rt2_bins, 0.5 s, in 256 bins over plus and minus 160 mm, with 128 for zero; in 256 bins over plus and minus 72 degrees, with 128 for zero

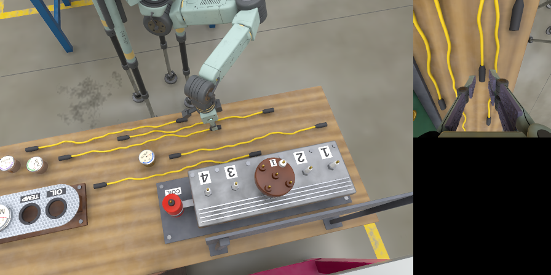R 667 -60 63, 7 16 -98, -92 38 0, 27. Base. Camera 1036 -333 1022, -32 21 -92, 57 82 -1

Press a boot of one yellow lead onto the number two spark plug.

0 130 131 101 128 128 128 199 128 128 128
